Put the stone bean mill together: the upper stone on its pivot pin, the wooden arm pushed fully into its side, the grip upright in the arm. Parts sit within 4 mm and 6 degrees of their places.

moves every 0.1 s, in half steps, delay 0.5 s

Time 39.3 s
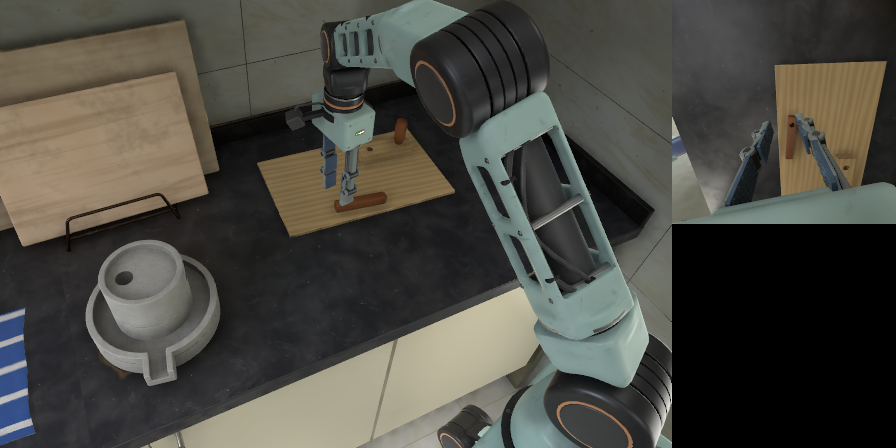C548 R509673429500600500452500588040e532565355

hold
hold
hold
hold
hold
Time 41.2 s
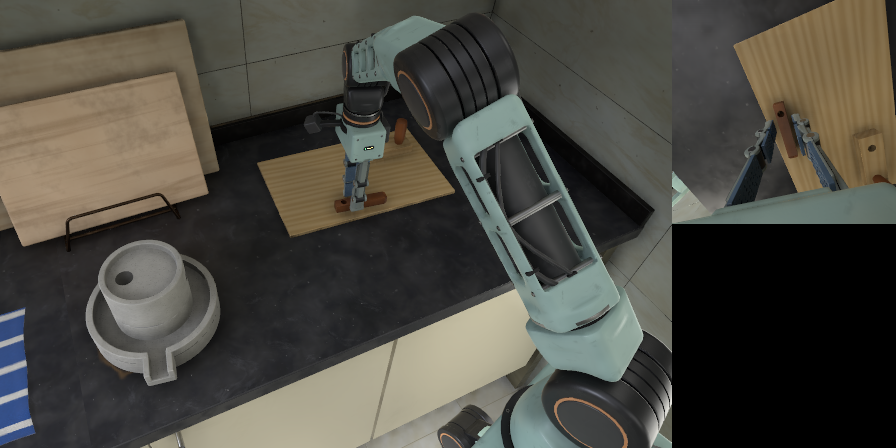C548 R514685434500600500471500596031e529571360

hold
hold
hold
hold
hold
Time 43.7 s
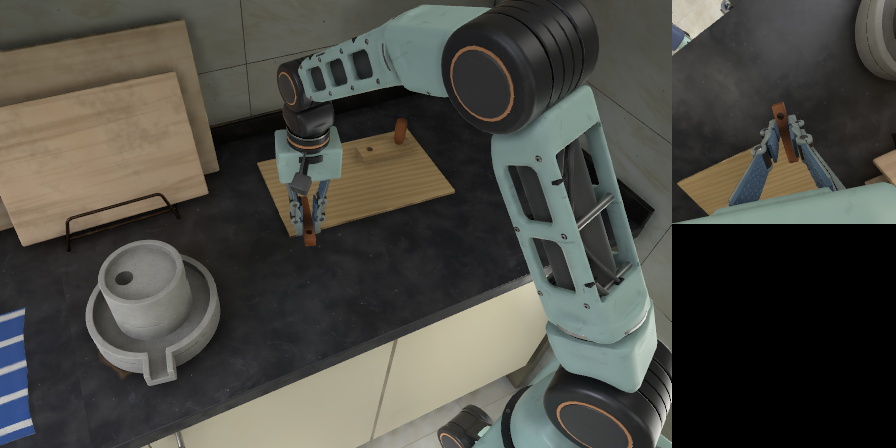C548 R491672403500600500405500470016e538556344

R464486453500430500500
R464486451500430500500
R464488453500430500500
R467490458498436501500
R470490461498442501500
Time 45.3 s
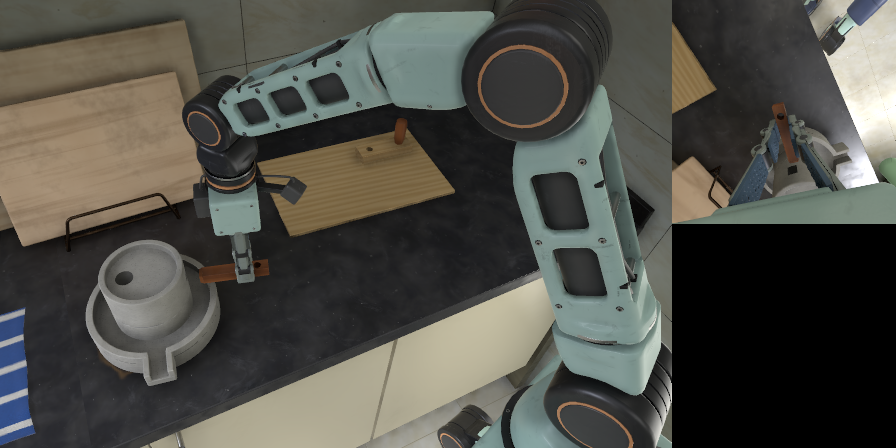C548 R470664375500600500518500402016e539553339

R490500520500486500500
R490498516501488502500
R487498506501492502500
R484500499
R480500494
R479500492
R476500491
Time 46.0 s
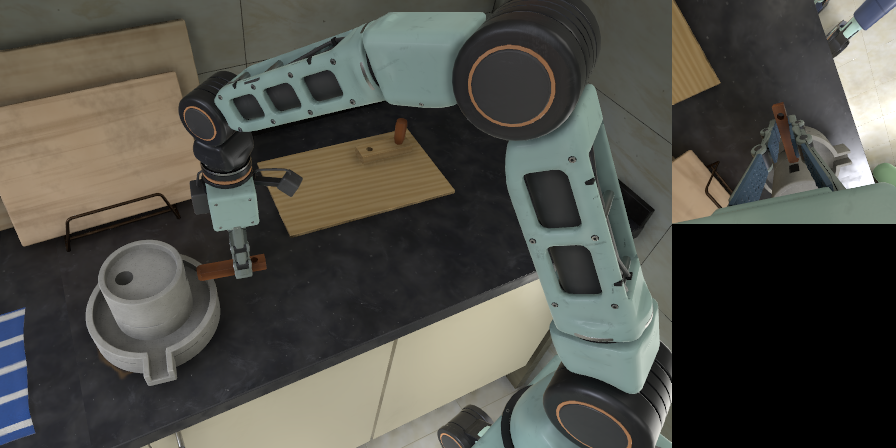C548 R468664378500600500526499403016e537555341

R472500491e478510495
R461500487
R453500485
R453498485
R453500485
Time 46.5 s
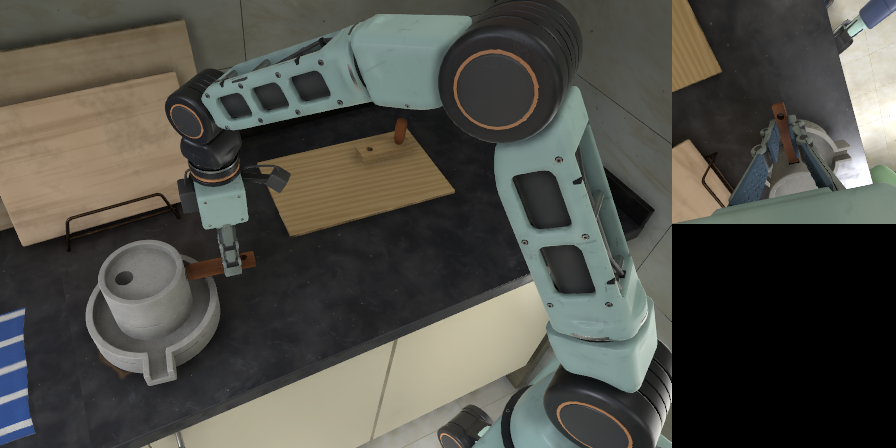C548 R463664377500600500529500404016e534557342

R461500487
R471498489
hold
hold
hold
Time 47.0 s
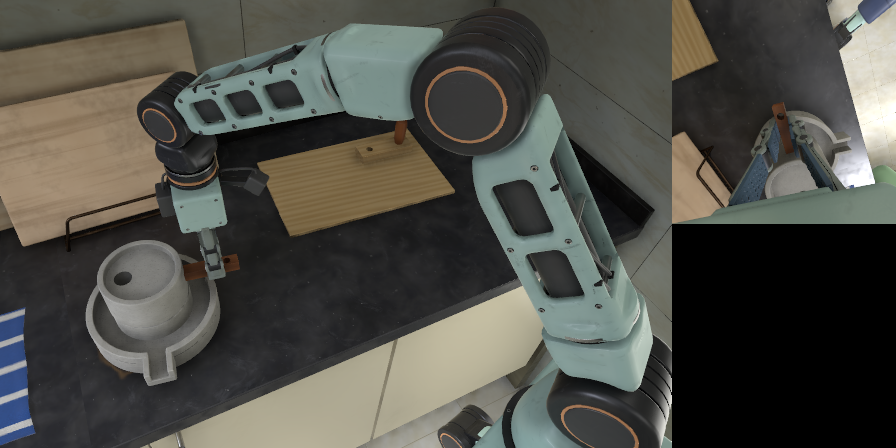C548 R456664375502600500529500404016e528560341

hold
hold
R491498495
R499498498500500504511
R501498497
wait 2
R501498502500500500507
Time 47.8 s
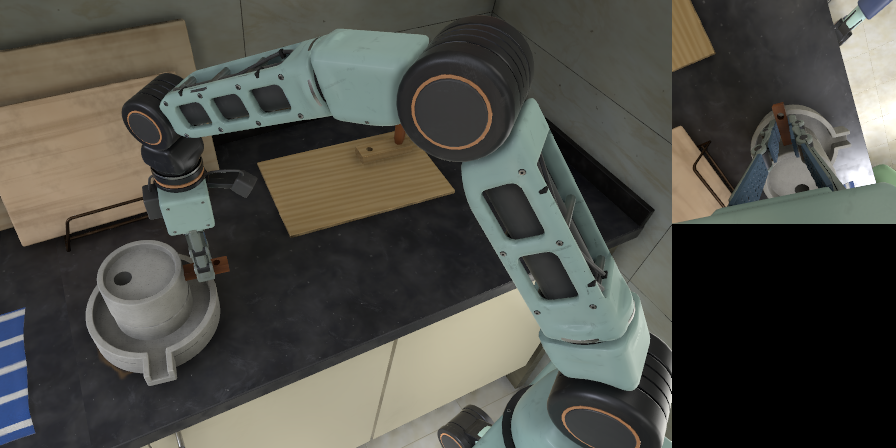C548 R454664375502600500529500404016e527561341

R501478502
R506458508500502500505
R527456534498506501500
R551466562498512501500
R569478585499518503500
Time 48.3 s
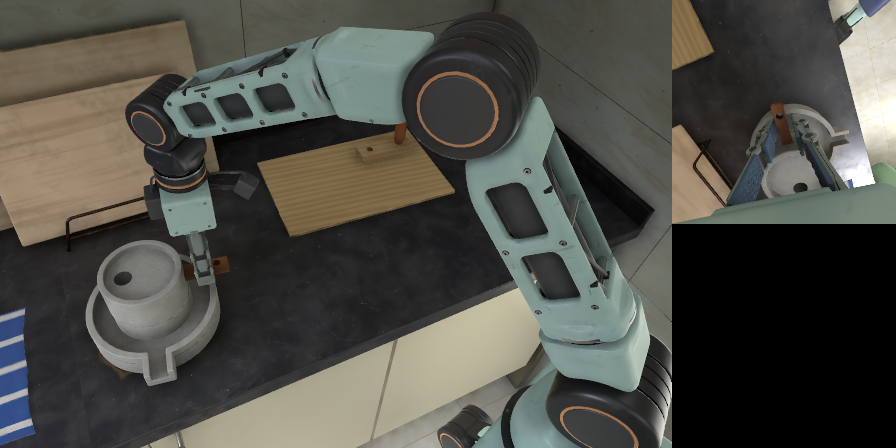C548 R454664374500600500529500404028e528560341

R578484594499520503500
R582490598499520503500
R579490598501520502503
R579490598501522502500
R579490598501522502500
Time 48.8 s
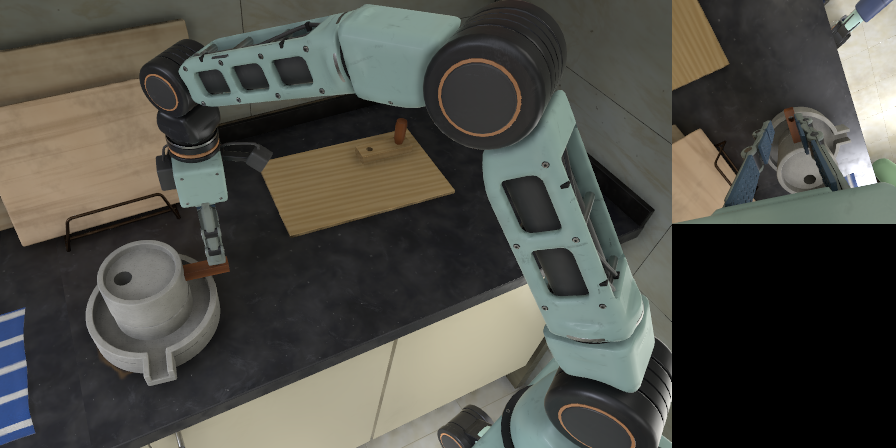C548 R460656382500600500525500403038e534557342

R580490599500520500500
R579490598500520500500
R580490599501520502500
R581492597501520502500
R578494596501520502503
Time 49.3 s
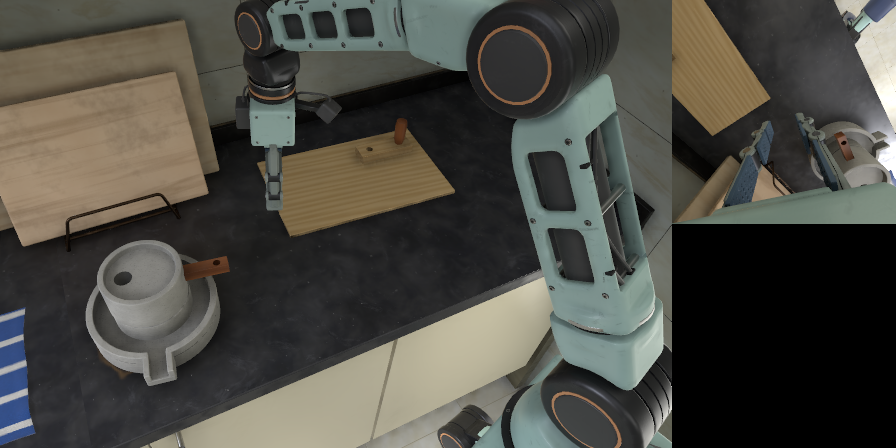C548 R484652411496600500503500400041e545556351

R578496596501520502500
R579502598502520504500
R577510597504522503500
R578526596503522501500
R574538591503520501500
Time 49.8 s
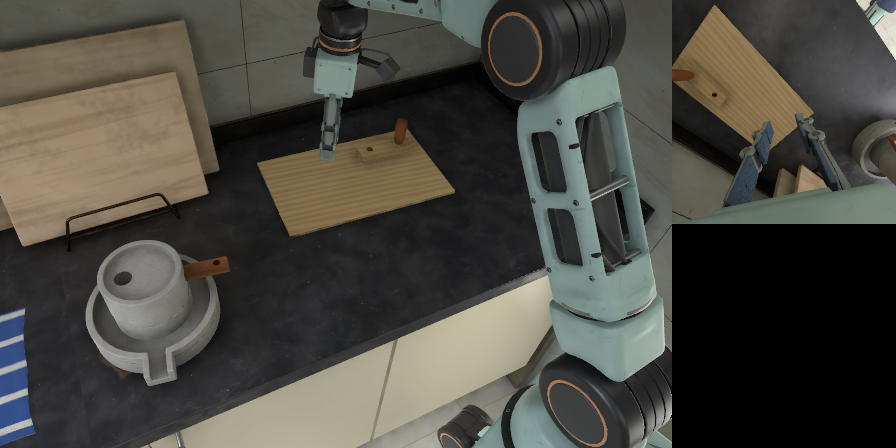C548 R504649435495600500486499401041e549560360

R569544585503520501500
R558542572503518501500
R542534556503512501500
R529524537503508501500
R514512520
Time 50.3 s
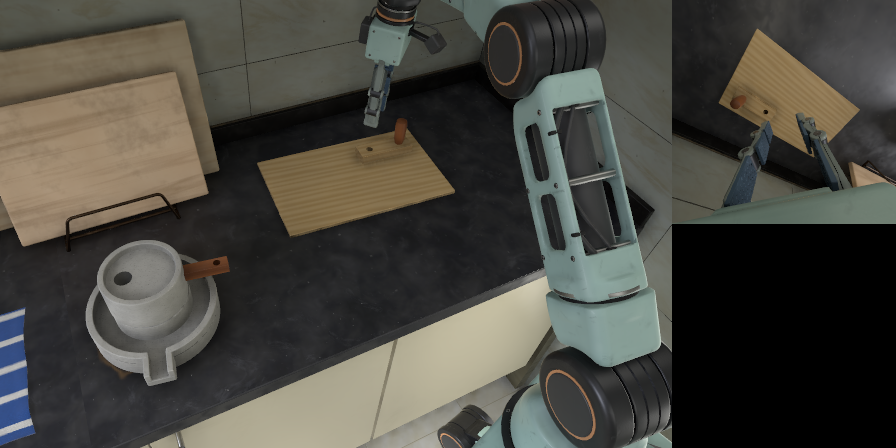C548 R527653464493600502465499406044e556576380

R504504505
hold
R498500501500500500500
hold
R500500500
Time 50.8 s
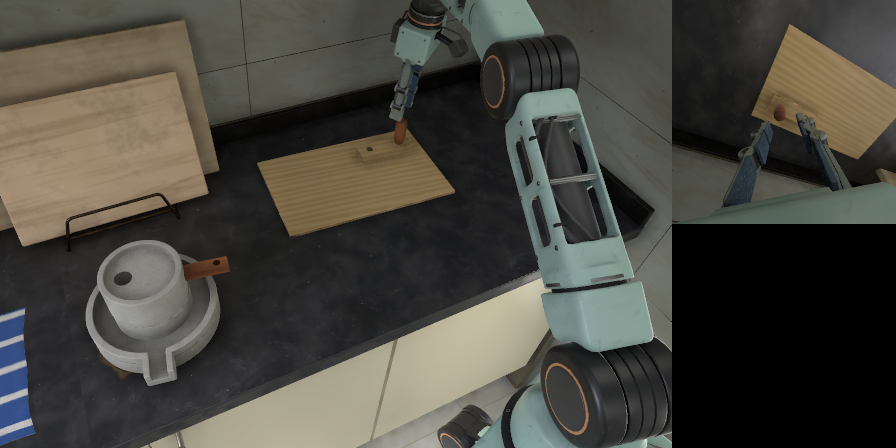C548 R540662480492600504454500411044e561590390

hold
hold
R502516499
R501532497500500500496
R501542497
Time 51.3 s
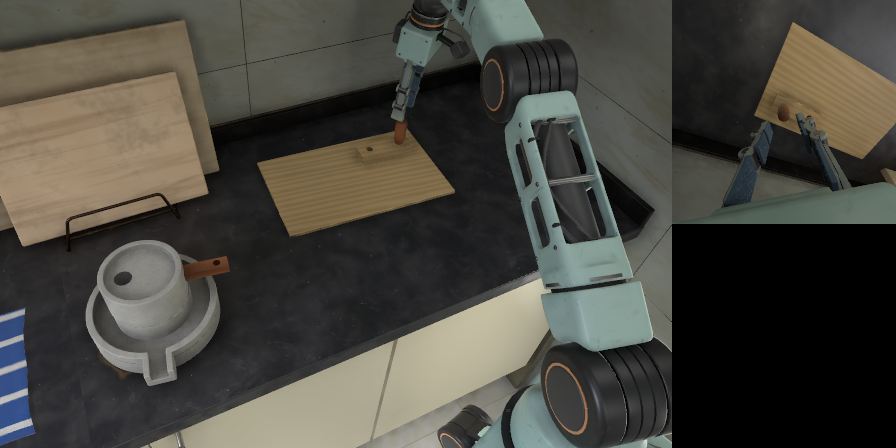C548 R540662480492600504454500411044e561590390

R500540500500500500494
R500538500
R500532500
R500518500
hold
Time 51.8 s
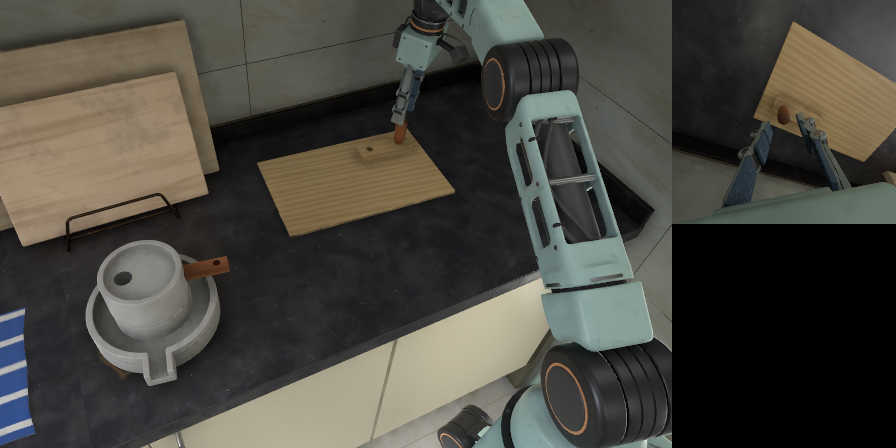C548 R540665479492600504454500411044e561589390

hold
R500500500500500500473
hold
hold
hold
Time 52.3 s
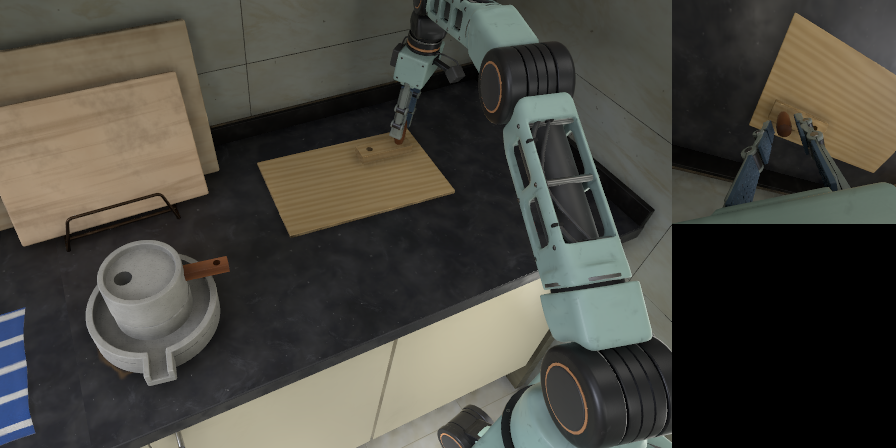C548 R540674479492600504454500411038e560591391

hold
hold
hold
hold
R499474498
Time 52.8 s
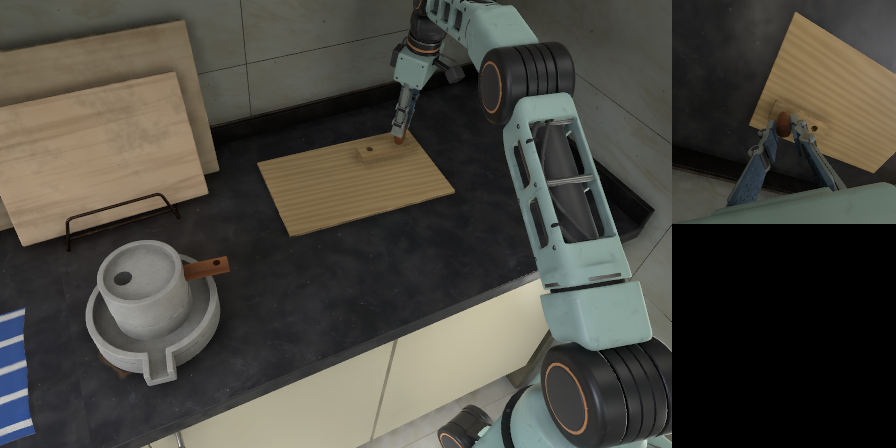C548 R540674479492600504454500411022e560591391

R495450494
R472444464
R446454433
R428462408
R421470398
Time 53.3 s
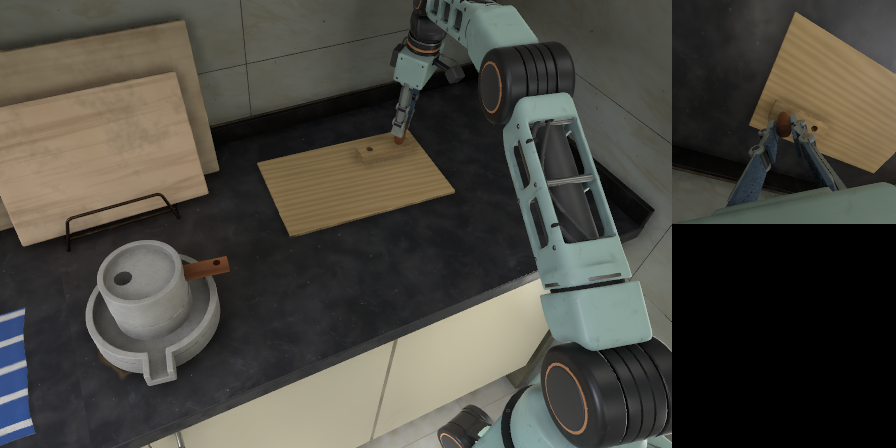C548 R540672479492600504454500411021e561590391

R418476397
R417478395
R419478394497502499500e472452427
R420476396
R417476395
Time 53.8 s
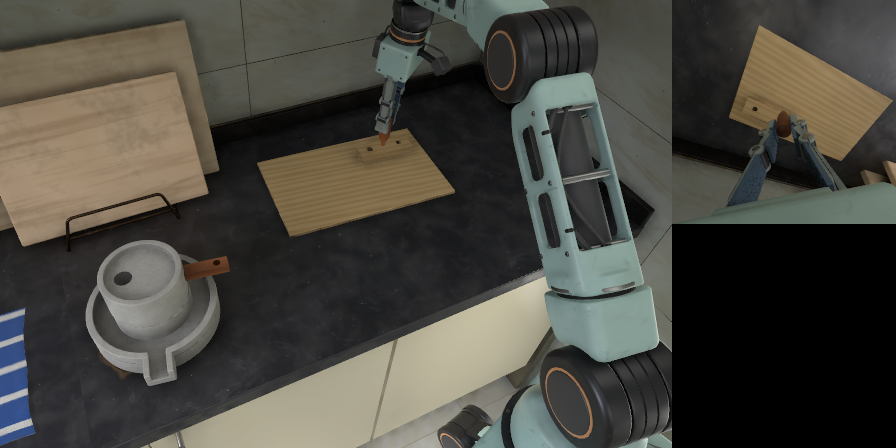C548 R525661461492600505454501411021e555570375

R418478397
R418478397
R418476397
R417476395
R417478395
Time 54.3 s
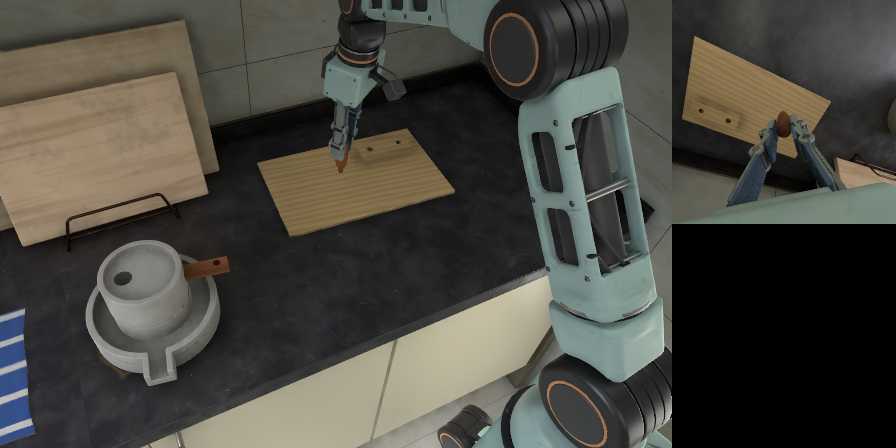C548 R505655435493600505453501412021e549559359

R416478396
R418476397500502500500
R424478405
R430480412
R446486433
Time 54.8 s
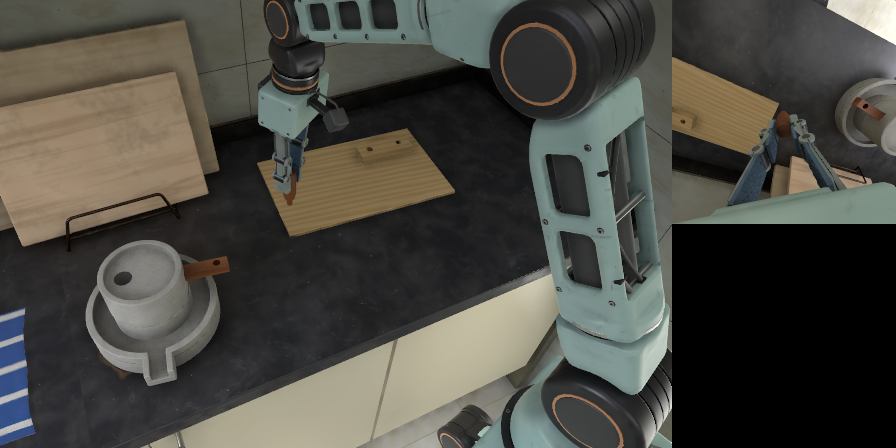C548 R483648407493600504453500412021e546552344

R466490456
R482494480
R495500494
hold
R500500500
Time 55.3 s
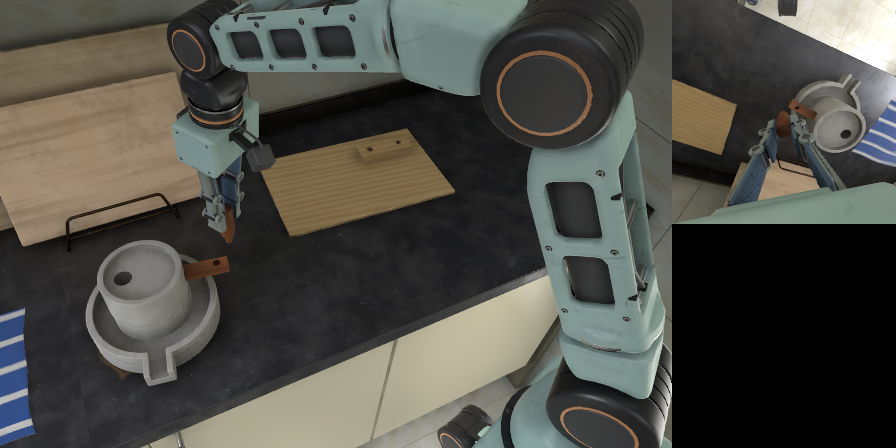C548 R461642379493600505452501412021e540551333

hold
hold
hold
R500516500
R500532500
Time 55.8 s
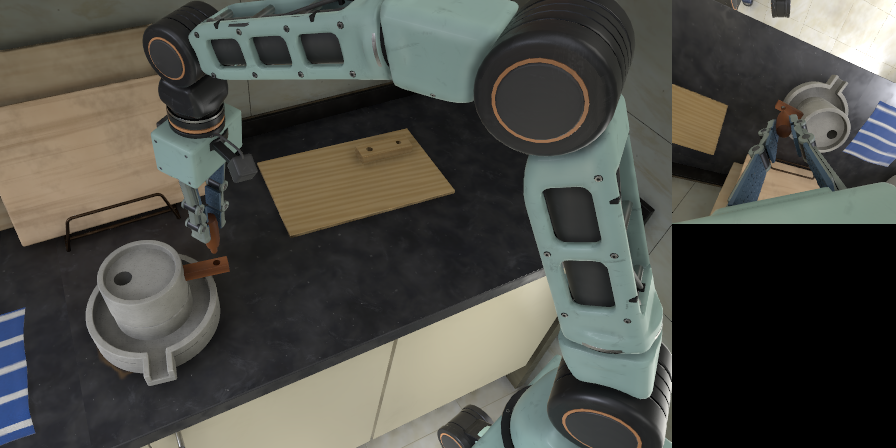C548 R459642376492600504452500412021e539551332

R501534502
R501524502
R500522500
R500522500
R500524500
R500524500
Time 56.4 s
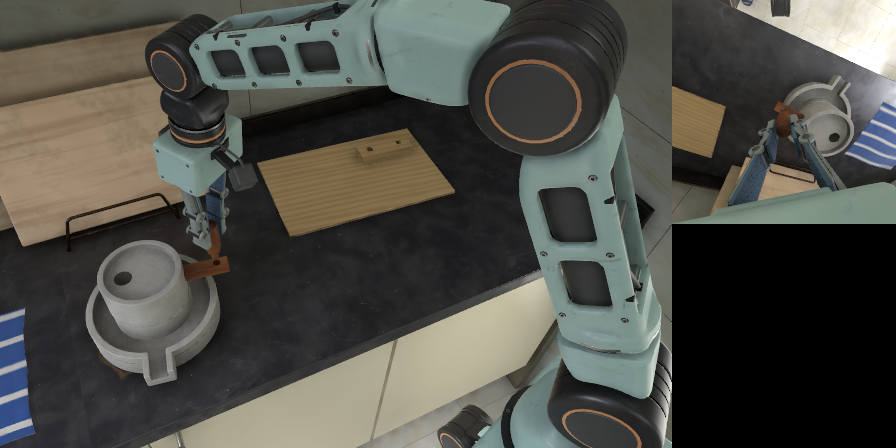C548 R459646376493600504452500412021e538551333

R501516497500502500500
R500506496500506500500
R500506496
R500506496
hold
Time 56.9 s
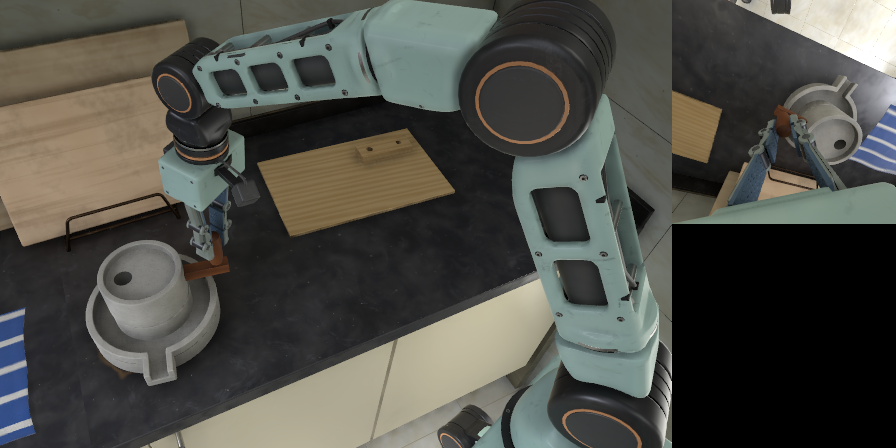C548 R459653376493600504452500412021e537553334

hold
R500504496
R500500496497500499512
hold
R500500500500500500500
hold
R500496500500500500506
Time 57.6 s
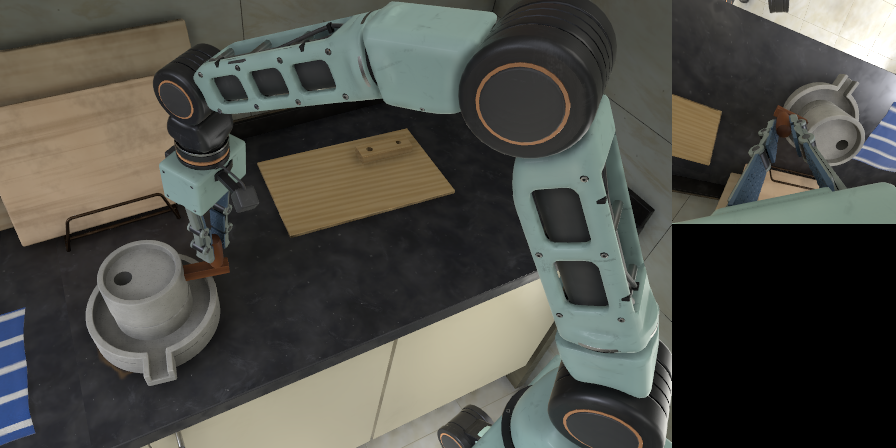C548 R459653376492600505449501414021e537552333

R500476500
R504452498500500500518
R519430489
R539420479500500500531
R560426467
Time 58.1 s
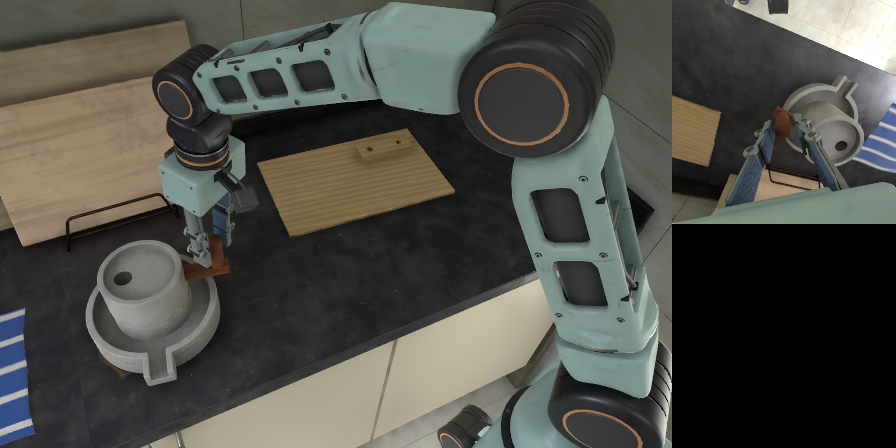C548 R459653376492600505450500414035e537552333

R571444462500500500517
R562460466
R540472477499500498500
R519488489
hold
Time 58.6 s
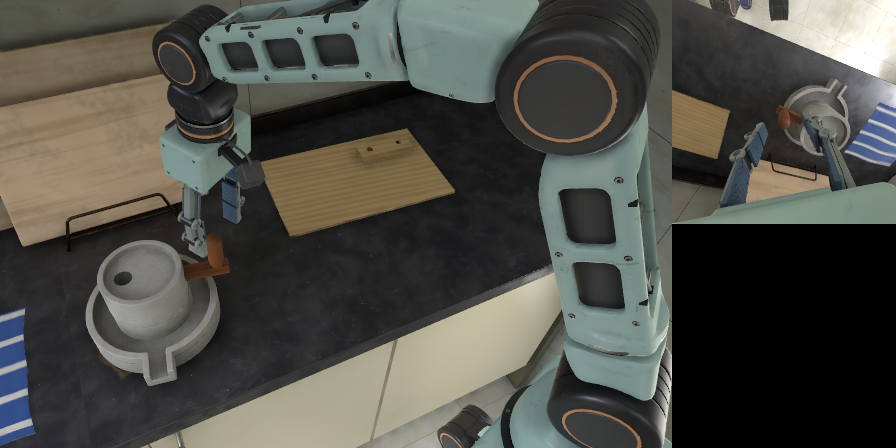C548 R465637373492600505449500414074e548546327

hold
hold
hold
hold
hold
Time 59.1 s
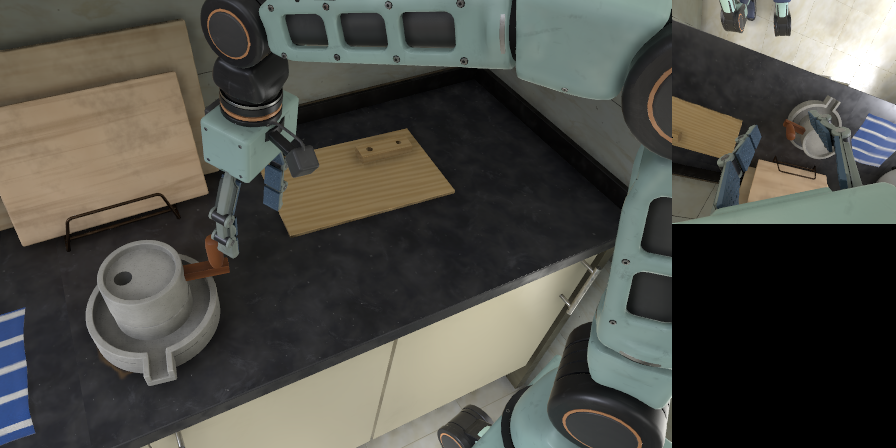C548 R477629366492600505449500414085e558543322

hold
hold
hold
hold
hold
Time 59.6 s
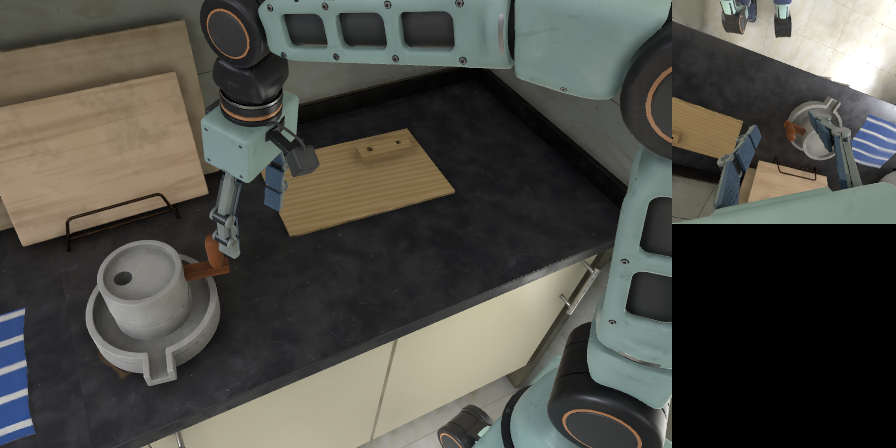C548 R476629366493600505449500414085e558543322

hold
hold
hold
hold
hold
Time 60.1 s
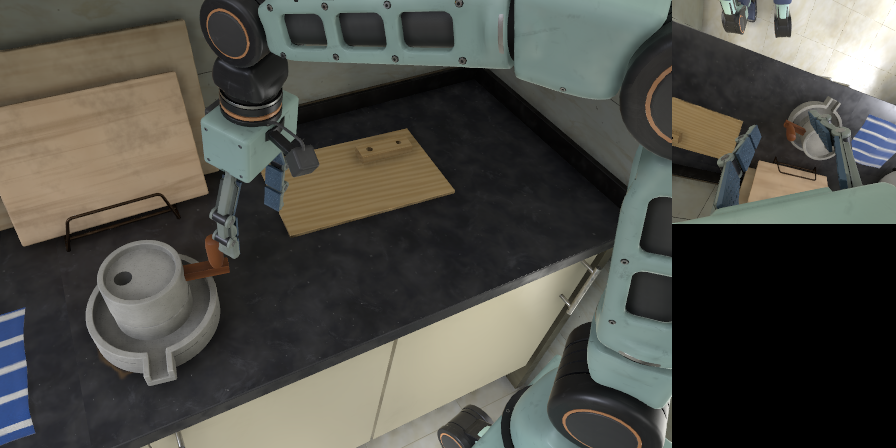C548 R476629366493600505449500414085e558543322

done
